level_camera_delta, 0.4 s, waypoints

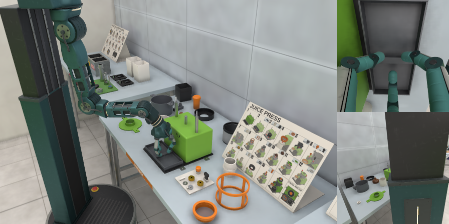R -47 818 1150, 3 100 -2, -100 3 -2, 39, tips 0 -27 153, 23 13 153, -26 15 154. Base. Camera 860, -1 46 89, 100 2 0

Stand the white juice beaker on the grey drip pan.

R500426500500500500498i500500500m502499499 B500500500
